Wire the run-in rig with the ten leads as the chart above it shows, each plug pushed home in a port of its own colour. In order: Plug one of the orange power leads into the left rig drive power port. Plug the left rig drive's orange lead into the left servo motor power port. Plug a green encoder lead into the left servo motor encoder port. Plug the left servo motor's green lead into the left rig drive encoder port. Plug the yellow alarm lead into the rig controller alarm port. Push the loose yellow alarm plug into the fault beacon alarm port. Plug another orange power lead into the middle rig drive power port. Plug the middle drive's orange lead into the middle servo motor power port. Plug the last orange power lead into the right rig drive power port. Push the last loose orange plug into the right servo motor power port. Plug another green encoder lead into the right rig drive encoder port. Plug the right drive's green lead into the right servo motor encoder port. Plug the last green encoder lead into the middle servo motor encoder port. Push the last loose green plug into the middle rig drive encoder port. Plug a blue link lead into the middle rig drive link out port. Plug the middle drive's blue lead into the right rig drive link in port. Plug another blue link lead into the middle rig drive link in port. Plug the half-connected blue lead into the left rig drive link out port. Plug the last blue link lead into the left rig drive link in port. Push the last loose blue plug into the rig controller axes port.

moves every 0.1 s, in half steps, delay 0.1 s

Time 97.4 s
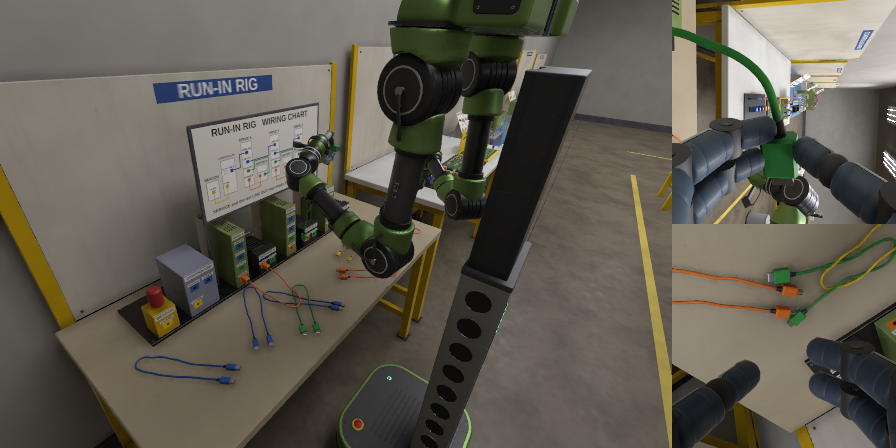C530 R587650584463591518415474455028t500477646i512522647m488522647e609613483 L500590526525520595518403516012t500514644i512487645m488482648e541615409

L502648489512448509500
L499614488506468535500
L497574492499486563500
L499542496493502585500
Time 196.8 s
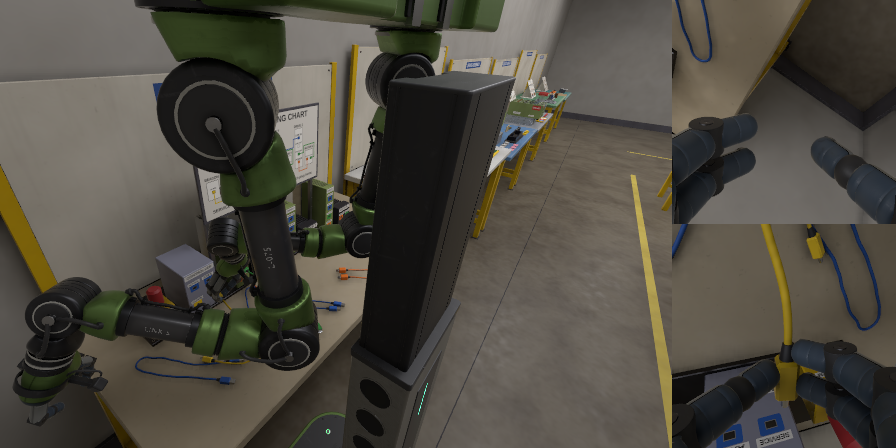C530 R426665428462592495449474418008t500489644i512513646m488514647e522614435 L382650342471591530481526405032t500525645i512476646m488476646e486614350

hold
hold
R502500499 L502500499
R503508500e500510500 L503508500e500510500
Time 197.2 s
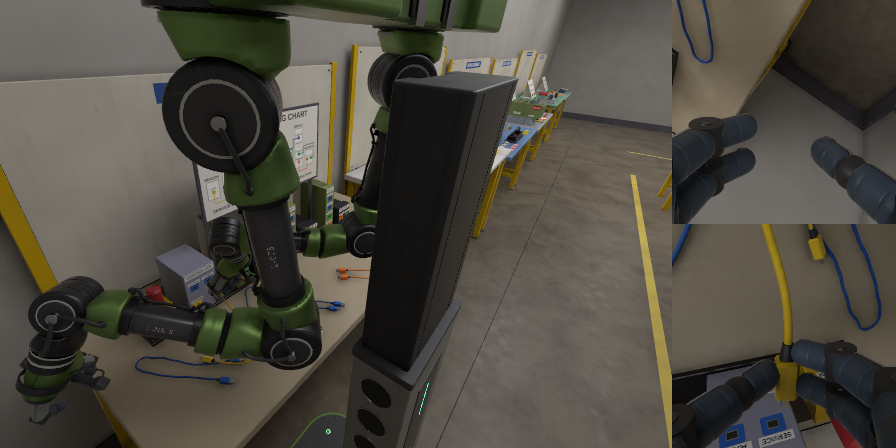C530 R426665428462592495449474418008t500489644i512513646m488514647e522614435 L383651342471591530481526405032t500525645i512476646m488476646e486614350

R504524499e500526500 L504524499e500526500
R504544499e500544500 L504544499e500542500
R503560500e500554500 L503560500e503554500
R503566500e500558500 L503566500e503558500
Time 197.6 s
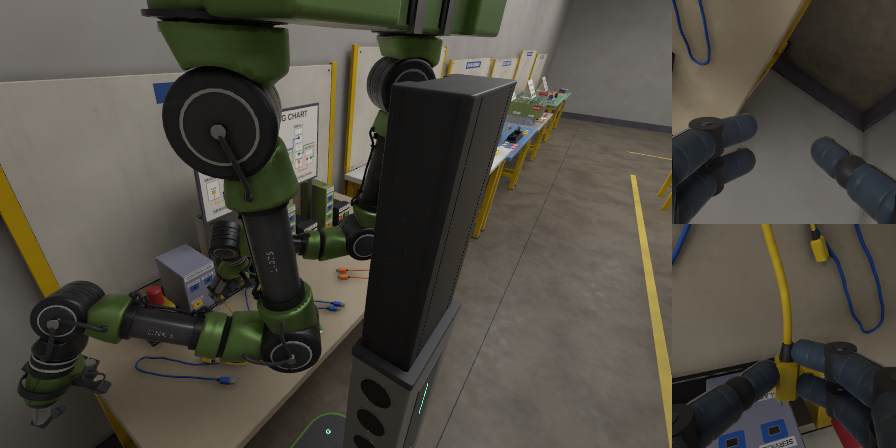C530 R426670428462592495449474418008t500489644i512513646m488514647e522619435 L383655342471591530481526405032t500525645i512476646m488476646e486619350

R501564502e500558500 L503562500e502558499
R503550500e500558500 L503550500e500558500
R503530500e500542500 Le497544500
hold
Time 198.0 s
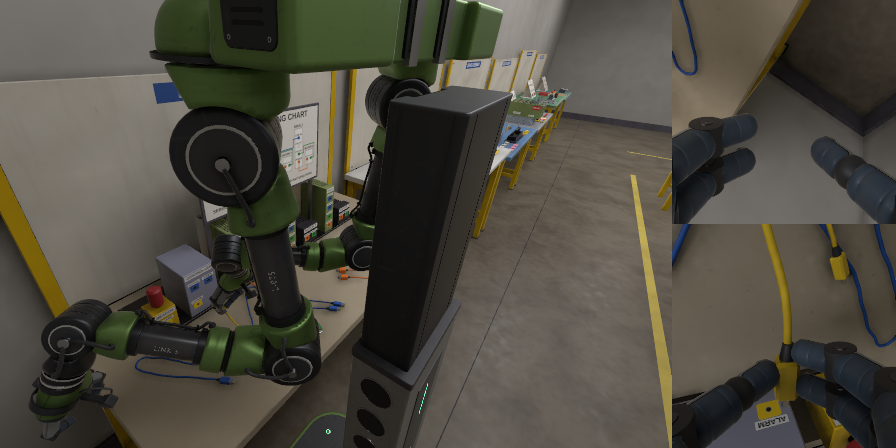C530 R426679428462592495449474418008t500489644i512513646m488514647e522628435 L383665342471591530481526405032t500525645i512476646m488476646e486628350

hold
hold
hold
R485504511502500493500
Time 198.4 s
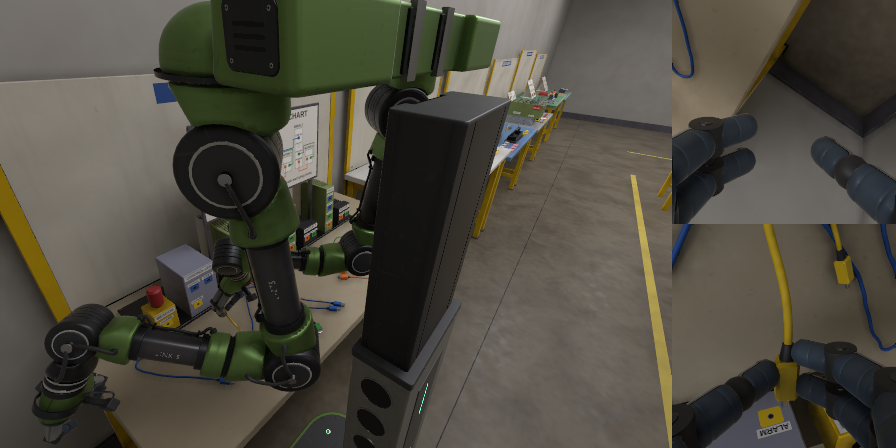C530 R426680428462592495449474418008t500489644i512513646m488514647e522629435 L383665342471591530481526405032t500525645i512476646m488476646e486629350

R468510524507500485500
R446536537511500472500
R434562546516502464500
R426578552514502465500i500490496
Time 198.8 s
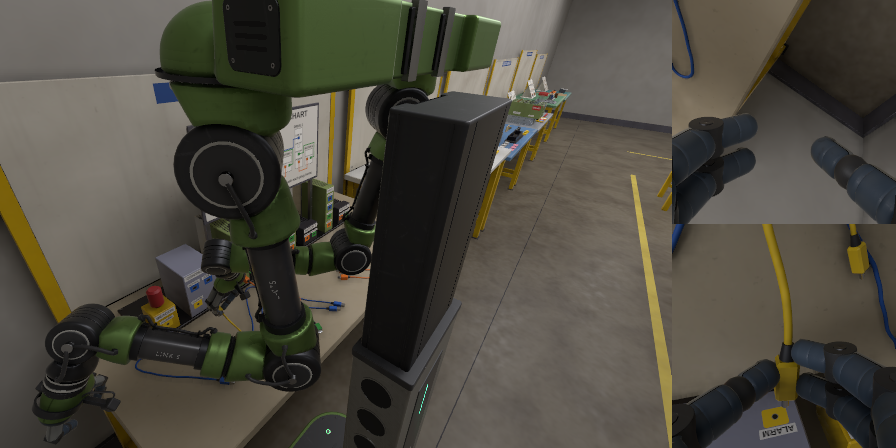C530 R419685433473596500446484417008t500489644i512513646m488514647e510627433 L383665342471591530481526405032t500525645i512476646m488476646e486629350

R424578556513502473500t500512495i500489496m500488496
R432556553508500484500t500514493i500487495m500487494
R446532545504500492500t500515493m500486494
R467512529
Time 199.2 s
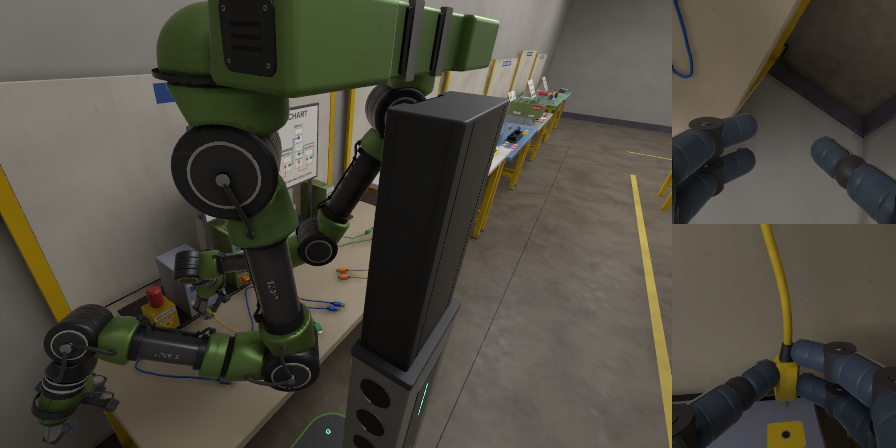C530 R408695441485599505444496417007t500489644i512513646m488513647e490619432 L382666342471591530481526405032t500525645i512476646m488476646e486629350

R485504516
Rt500512495i500489496m500488496
Rt500510496i500491497m500490496
hold
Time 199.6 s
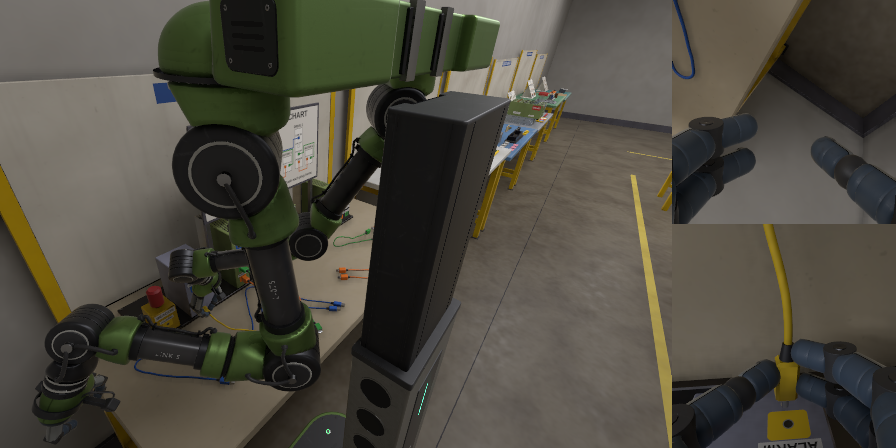C530 R406696443485599505444496417007t500489644i512513646m488514647e487617433 L383665342471591530481526405032t500525645i512476646m488476646e486629350

hold
R496498505494494502500
R493496510488490501500
R491496514487486502500
